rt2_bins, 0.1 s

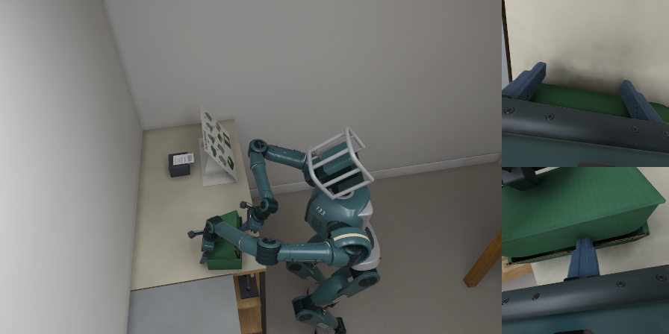R 443 -27 102, 59 -5 -80, -9 -100 0, 0. L 624 24 42, 35 -4 -94, -8 -100 1, 110. Base. Camera 424 957 1464, -3 -71 -70, -100 8 -4

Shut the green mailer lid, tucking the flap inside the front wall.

0 126 128 128 128 128 128 255 129 128 125 128 128 128 1 128 128 128
